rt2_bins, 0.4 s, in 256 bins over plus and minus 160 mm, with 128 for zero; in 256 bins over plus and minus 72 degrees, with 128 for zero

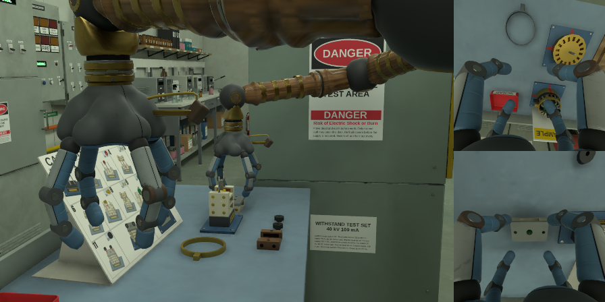R 753 -302 910, 0 0 -100, 53 85 0, 100, tips 0 -59 179, 60 0 179, -1 60 178, -60 0 178. L 539 541 1079, 0 0 -100, -93 37 0, 99, tips 0 59 179, 60 0 179, 0 -59 179, -59 0 179. Camera 154 1022 1274, 42 -89 -17, -91 -42 -2

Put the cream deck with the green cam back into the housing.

0 129 128 101 129 128 127 125 128 128 128 128 128 128 128 128 128 128 128 128 128 128 128 128 128 128 125 128 128 128 128 128 128 128 128 128 128 128 128
